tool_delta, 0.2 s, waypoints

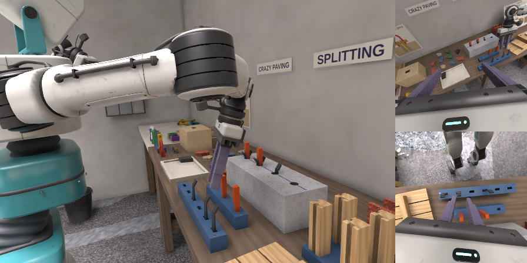R 28 257 611, -29 96 -1, -7 -1 100, 32. L -315 -34 982, 81 59 3, 0 5 -100, 128. Base. Camera 399, -1 19 98, 100 7 0

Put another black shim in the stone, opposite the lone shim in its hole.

R505493540508497475500 L500500500 B501500500
